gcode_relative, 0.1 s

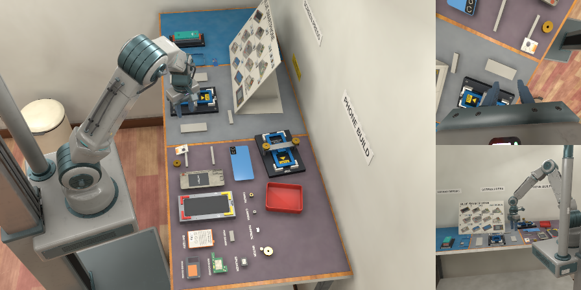R 440 235 107, 2 0 -100, -97 -25 -1, 40. Base. Camera 183 -794 1238, 22 58 -78, 94 -35 0

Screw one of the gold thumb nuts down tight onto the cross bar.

G91 G1 X-13.5 Y-23.5 Z-2.0 A-0.1 B0.0 C5.0 S39.5
